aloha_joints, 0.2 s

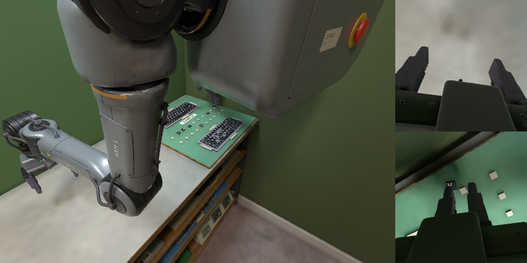R joints 29 10 4 51 20 -81 67, 559 -434 53, -3 -18 -98, -100 9 1, 22. L joints 5 2 22 94 1 -100 -23, 433 409 104, 0 0 -100, 0 -100 0, 94. Torso joints 594. Base. Camera -187 342 606, 62 -53 -58, -65 -76 0
[0.089, 0.041, 0.382, 1.643, 0.024, -1.740, -0.408, 1.00, 0.502, 0.180, 0.068, 0.898, 0.355, -1.409, 1.162, 0.23, 0.594, 0.000, 0.000, 0.000]

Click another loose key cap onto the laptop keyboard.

[0.088, 0.040, 0.383, 1.643, 0.024, -1.741, -0.409, 1.00, 0.578, 0.190, 0.063, 0.767, 0.355, -1.344, 1.200, 0.23, 0.594, 0.000, 0.000, 0.000]
